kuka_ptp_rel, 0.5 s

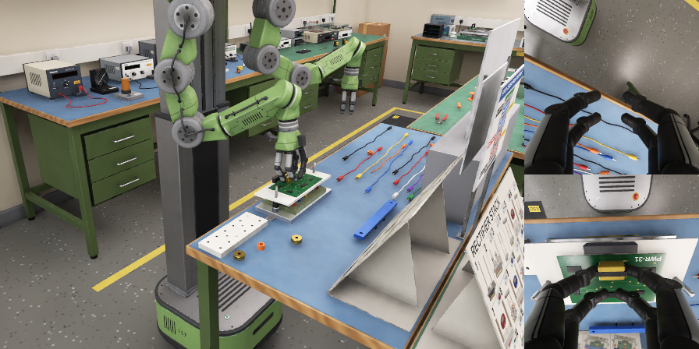R joints -33 -19 19 118 118 144 64, 347 -48 886, 16 1 -99, 0 100 1, 37, tips 18 -26 147, 18 27 147, -18 11 143, -18 -12 143. L joints 70 -15 66 61 122 145 -11, 218 579 930, 0 0 -100, -45 89 0, 30, tips 19 23 146, 18 -23 147, -18 -23 146, -18 23 146. Torso joints 759. Base. Camera 978 -1106 1472, -52 74 -43, 81 59 3

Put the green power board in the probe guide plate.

R: PTP_REL {A1 -0.07, A2 0.25, A3 0.45, A4 -0.85, A5 -0.84, A6 0.95, A7 -0.78}
R: GRIP(21.4)
L: GRIP(30.0)
